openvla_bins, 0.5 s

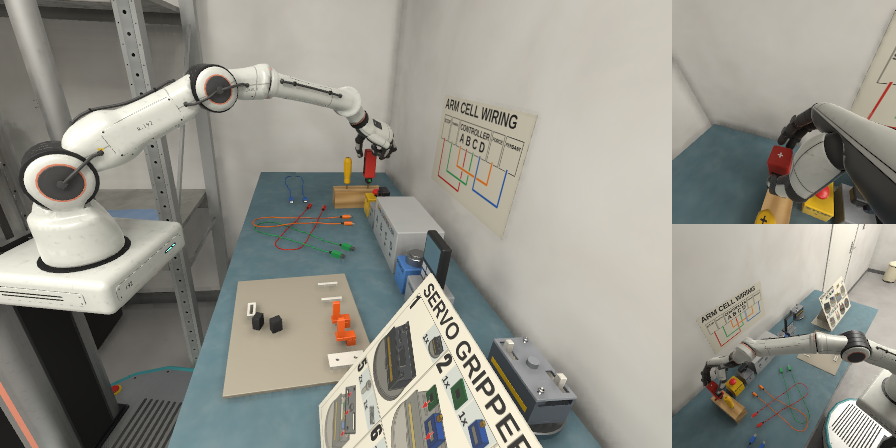R 136 -271 1269, -10 50 86, 99 -3 13, 60, tips 21 26 177, 34 107 178, 9 107 178, -14 57 94, -30 55 85. Base. Camera 518, 4 -90 -44

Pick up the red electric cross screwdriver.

128 135 131 128 128 128 112 128 128 128 128 128 128 128 128 128 128 128 128 128 128 128 128 128 128
